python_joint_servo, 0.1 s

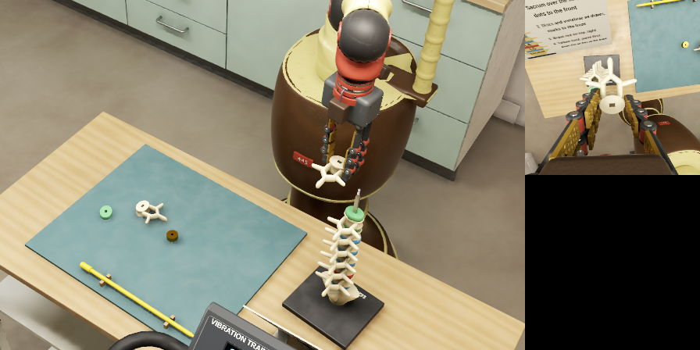R joints -27 10 16 78 -1 76 33, 559 262 427, 0 -2 -100, -10 -99 2, 38. Torso joints 196. Base. Camera 1500 678 1417, -60 -37 -72, -57 82 5
arm.servo_j([-0.466, 0.176, 0.283, 1.363, -0.016, 1.323, 0.571])
arm.gripper.move(0.038)
torso.move(0.196)
base.move(0.000, 0.000, 0.000)

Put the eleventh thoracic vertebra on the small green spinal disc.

arm.servo_j([-0.527, 0.194, 0.286, 1.351, -0.005, 1.312, 0.624])
arm.gripper.move(0.033)
